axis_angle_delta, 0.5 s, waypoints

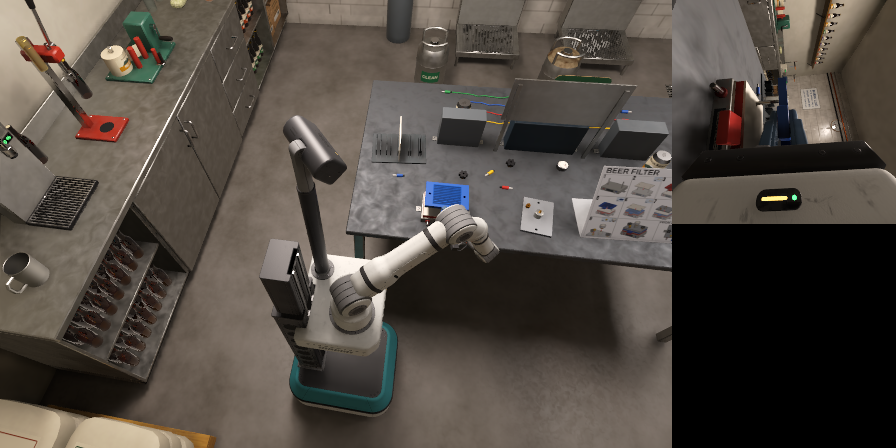R 361 449 111, -71 70 1, 1 0 100, 14. Base. Camera 181 -501 1493, -14 51 -85, 98 17 -6

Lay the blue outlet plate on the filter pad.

position: 0.0 0.0 -2.3; rotation: 0.86 -0.50 -0.02 0.3; gripper: 0.0
